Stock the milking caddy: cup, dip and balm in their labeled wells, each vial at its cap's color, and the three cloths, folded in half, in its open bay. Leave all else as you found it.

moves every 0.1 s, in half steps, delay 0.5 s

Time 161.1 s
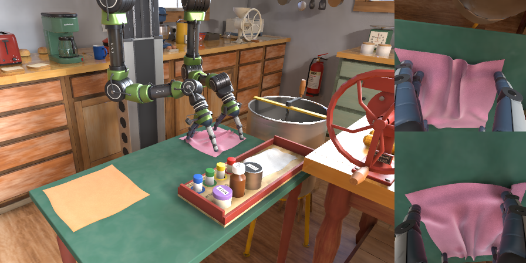C524 R508643533500600500433500574126t500418643i512578645m488581644e415596571 L540644564501600499571499429126t500576646i512417643m488424646e495596656

R498508499 Lm500504502
Lt500498501i500506502m500504502
Ri500498500m500498500 Lm500505502
Lt500497501
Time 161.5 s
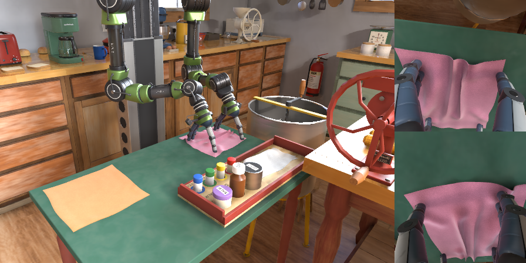C524 R509644533500600500433500574126t500424645i512575647m488575647e415596571 L540644564500600500570500429126t500578645i512423646m488424646e495596656

Li500505502
Ri500497501m500498501 Lt500496501
L500498500500500500500i500506502m500505501
Rt500501501m500497502 L500494500t500496501
Ri500496502 L497488501502500501500t500496501m500505501
L489484506503500503500t500497501m500499500
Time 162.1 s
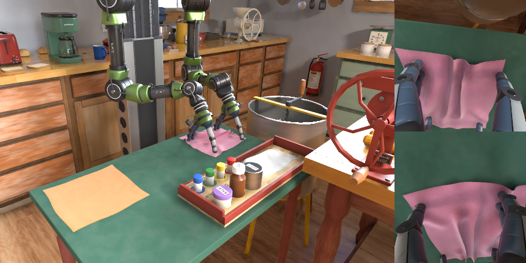C524 R509644533500600500433500574126t500424645i512575646m488575646e415596571 L540644564500600500570500429126t500577645i512425646m488425646e495596656

R497506501i500496502m500496501 L480484510505500504500t500501500i500498499m500497499
L473488516506500507500i500496499m500496499
L472496518506500505500
Rt500501500i500496502 L479502512505500504500t500501500
L489506506
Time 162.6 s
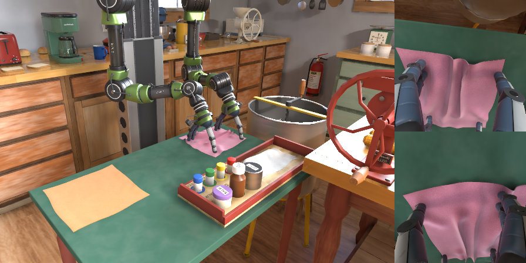C524 R509644533500600500433500574126t500425646i512575646m488575646e415596571 L540643564499600501570501429126t500573646i512430648m488430648e495596655

Ri500495502
hold
hold
Rm500497502
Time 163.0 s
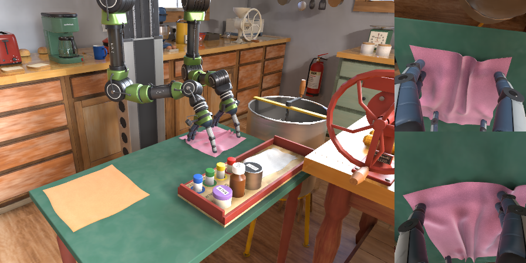C524 R509644533500600500433500574126t500425646i512575646m488574646e415596571 L536641567496600504570505429126t500575646i512426647m488426647e495596657

L499502502
hold
Ri500495502 L497504501
Rm500498501 L497504501
Ri500495502 L497506501
Rt500502501
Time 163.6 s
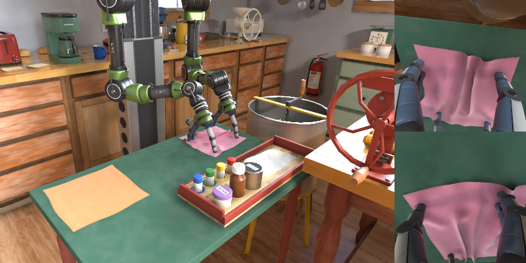C524 R509644533500600500433500574126t500425645i512575646m488574647e415596571 L535642567495600504570506429126t500575646i512426647m488426647e495596657

Rm500498500
L500504500
L504504495t500499500
L509504491
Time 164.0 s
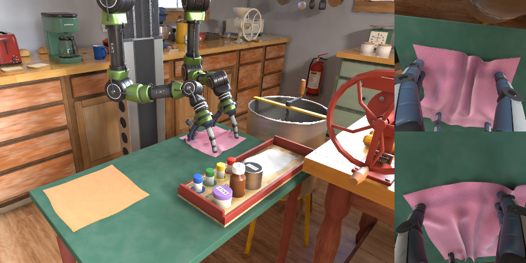C524 R509644533500600500433500574126t500425645i512574647m488574647e415596571 L535643567496600504570506429126t500576646i512426647m488426647e495596657

L512504488
L513504486
Rm500499501 L514504484
Ri500495501 L514504484t500505498
Rt500503501 L514504484t500506498
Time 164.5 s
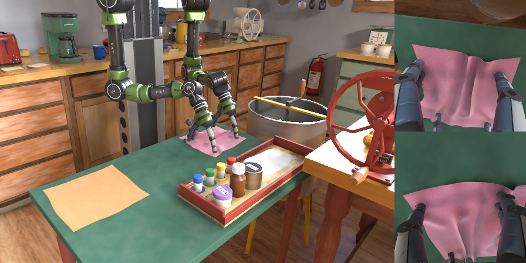C524 R509644533500600500433500574126t500424645i512574647m488573647e415596571 L535643567496600504570505429126t500574646i512426647m488426647e495596657

Rm500499500 L514504484
Rm500499500 L514504484t500506498
L514504484
L514504484t500504498
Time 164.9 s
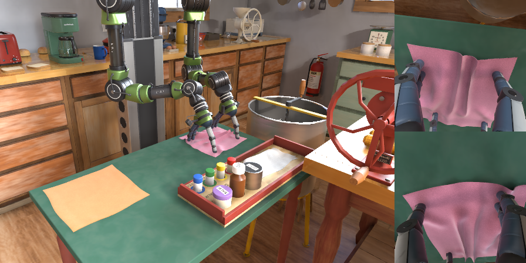C524 R509644533500600500433500574126t500424645i512574647m488573647e415596571 L537643565496600503570505429126t500571647i512426647m488426647e496596654

Ri500497501 L514502484
L514504484
Ri500497502 L513504486t500502499
L509504491
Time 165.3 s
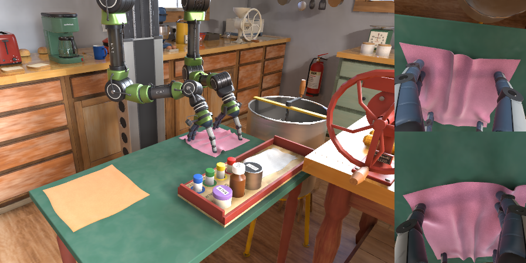C524 R509644533500600500433500574126t500425645i512573646m488574647e415596571 L539643562496600504570505429126t500576646i512426647m488426647e497596651

Ri500497502
Ri500498501 L503504497
hold
hold
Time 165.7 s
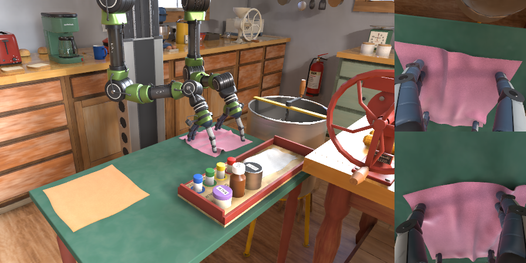C524 R509644533500600500433500574126t500425645i512573646m488574646e415596571 L542643560496600504570506429126t500576645i512426647m488426647e498596649

Rm500499501
hold
Ri500499501
hold
Ri500499500
Rt500502502m500499500
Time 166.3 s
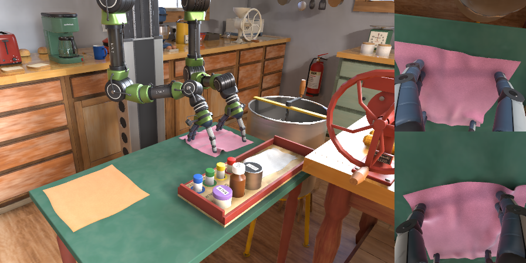C524 R509644533500600500433500574126t500425645i512573647m488574647e415596571 L542643559496600503570505429126t500575645i512426647m488426647e498596648

R497504501 L500502500
R497502501t500503501m500498500 L500498500t500501499i500501500m500501500
R497500501t500510500i500491500m500491500 L500496500t500491500i500509500m500509500
R497496501t500512499i500489500m500488500 L501494498t500487500i500512500m500512500
R497494501i500488500m500489500 L500492500t500487500i500510499m500511499
R497492501501500498500t500510500i500489500m500489500 L499490502t500488500i500510499m500511500
R499490502t500511500i500489500m500489500 L499490502t500488500i500511500m500512500
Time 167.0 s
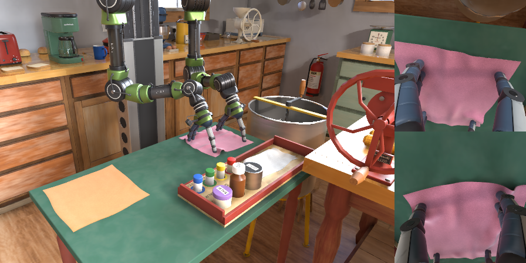C524 R509644533500600500433500574126t500425646i512573647m488573647e415596571 L542643559496600504570505429126t500576645i512426647m488426647e498596648

R499490502t500511500i500489500m500489500 L499492502t500488500i500512500m500512500
R499490502t500511500i500489500m500489500 L498494499499500497500t500488500i500512500m500512500
R500492500t500511500i500489500m500489500 L497494501t500488500i500512500m500512500
R497492501t500511500i500489500m500489500 L497494501t500488500i500512500m500512500
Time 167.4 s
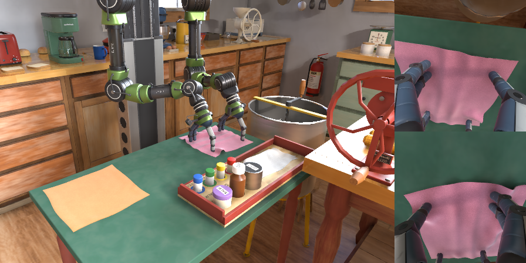C524 R509643533500600500433500574105t500438646i512560647m488560647e415596571 L543642559495600504570506429103t500561645i512440647m488441646e498596647

R497492501500502500500t500511500i500489500m500489500 L498492504498500499500t500488500i500512500m500512500
R494492504t500512500i500488500m500488500 L498492504498502499500t500488500i500512500m500512500
R494492504t500512500i500488500m500488500 L497494505496502498500t500489500i500512500m500511500
R493494506500502500500t500501500i500499500m500499500 L497494505497504497500t500493499i500505499m500505499
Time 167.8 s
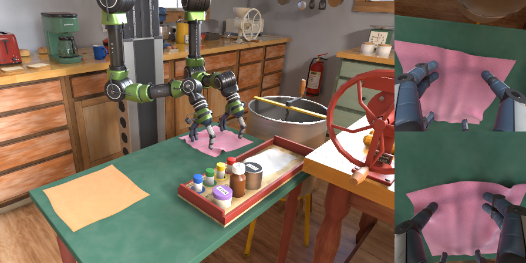C524 R509642533501600500433500574077t500452646i512546647m488546647e415596571 L543641559496600504570506429073t500546645i512455647m488455647e498596647

R493494506t500513497i500490498m500490498 L497494507497504497500t500483495i500513497m500513497
R493494506500502500500t500505500i500495500m500495500 L497494507497504497500t500496499i500503499m500503499
R493494506500502500500t500509498i500492499m500492499 L496496509498504499500t500490497i500509498m500509498
R493496506t500517494i500486496m500486496 L496498509498504499500t500507503i500497502m500497502
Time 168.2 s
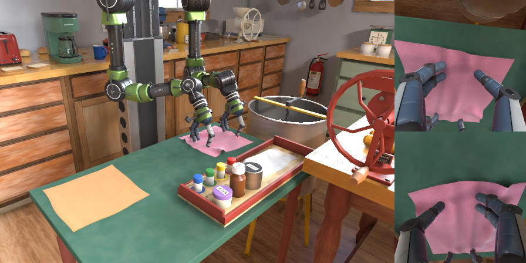C524 R508640533501600500434500575049t500466646i512533647m488532647e414596571 L543640559497600503570504429045t500531646i512469647m488469647e498596648

R493498506500504500500t500499500i500501500m500501500 L497498507498504499500
R493500506t500494502i500504501 L495500506500504500500
R491500505m500507502 L495500506500504500500
R491502505500502500500 L495502506500504500500m500499500
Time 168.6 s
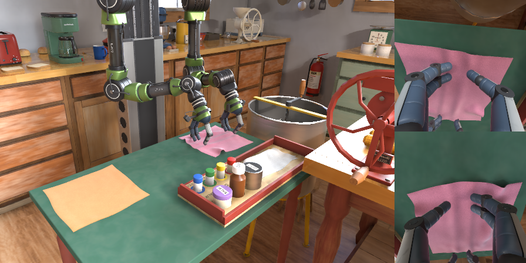C524 R507639534501600500435500576035t500474645i512526646m488525646e413596572 L542639560499600502568502427026t500521643i512477645m488477645e497596650

R491502505 L497502507500504500500
R491502505500502500500 L497504507500504500500
R491504505500502500500 L497504507500504500500
R493504506 L497504505
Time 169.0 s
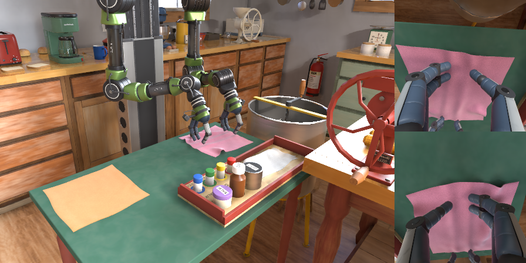C524 R506639535501600500436500577034t500474645i512525646m488525646e412596572 L542639561499600501567502425035t500527646i512474647m488475647e496596652

hold
R499504502 L499504502
R499508502 L499508502
R499512502 L499512502
